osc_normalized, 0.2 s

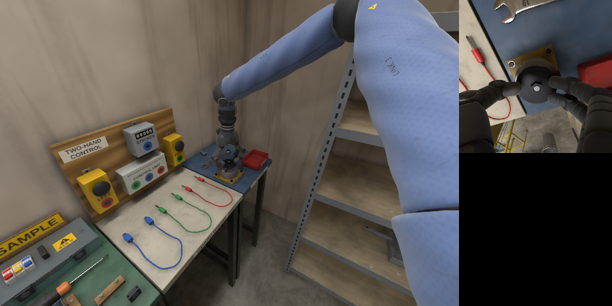R 853 -189 77, 0 -1 -100, 34 -94 1, 44, tips 0 -35 159, 15 31 160, -15 33 161. Base. Head -13 31. Camera 141 -25 582, 83 -20 -52, -23 -97 0

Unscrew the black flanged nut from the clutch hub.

[-0.004, -0.001, 0.000, 0.008, 0.001, 0.535, 0.40, 0.000, 0.000, 0.000, 0.000, 0.000, 0.000, 0.000, -0.008, -0.001, 0.000, 0.000, 0.000, 0.000, 0.000]
